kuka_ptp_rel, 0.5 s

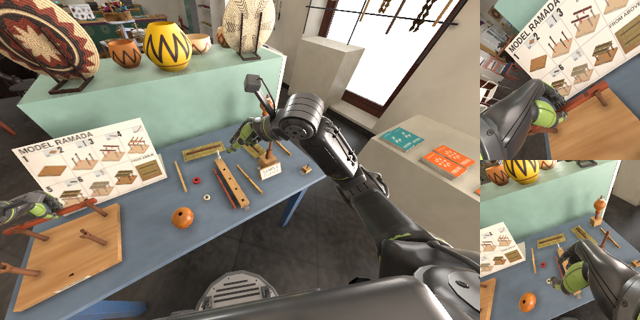R joints 53 28 -35 128 48 -99 97, 445 -35 1106, 3 68 -73, 95 -25 -19, 19, tips 15 23 124, 15 71 125, 6 43 74, -10 40 66, -22 39 60. L joints 64 94 -88 96 -118 34 -138, 415 572 900, 2 1 -100, -93 -36 -2, 7, tips 15 -36 125, 24 -58 126, 6 -58 126, -11 -43 56, -22 -40 53. Torso joints 452. Base. Head -8 48. Camera 100 -9 1419, 66 -10 -74, -14 -99 0

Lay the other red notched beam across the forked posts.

R: PTP_REL {A1 0.24, A2 -0.12, A3 0.06, A4 -0.04, A5 0.14, A6 -0.21, A7 0.08}
L: PTP_REL {A1 0.77, A2 0.97, A3 1.54, A4 1.03, A5 1.58, A6 2.19, A7 -1.45}
L: GRIP(26.4)
L: SET_thumb({thumb_x -0.2, thumb_y 9.6, thumb_z 0.0})
L: SET_index({index_x 0.2, index_y -10.3, index_z -0.7})
L: SET_middle({middle_x 0.1, middle_y -10.0, middle_z 0.0})
L: SET_ring({ring_x 0.7, ring_y 2.7, ring_z 5.1})
L: SET_little({little_x 0.3, little_y 1.0, little_z 3.6})
